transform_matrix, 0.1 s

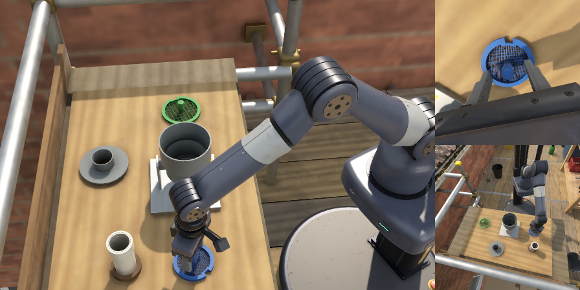R 615 -79 51, 0 0 -100, 79 61 0, 58. Base. Camera 854 437 1098, -33 -56 -76, -86 50 0
matrix: -0.613 0.790 0.002 0.615 0.790 0.613 0.001 -0.079 0.000 0.003 -1.000 0.051; gripper: 0.058
base: 0.000 0.000 0.000

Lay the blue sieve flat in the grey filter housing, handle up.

matrix: -0.613 0.790 0.005 0.614 0.790 0.613 0.001 -0.079 -0.002 0.004 -1.000 0.047
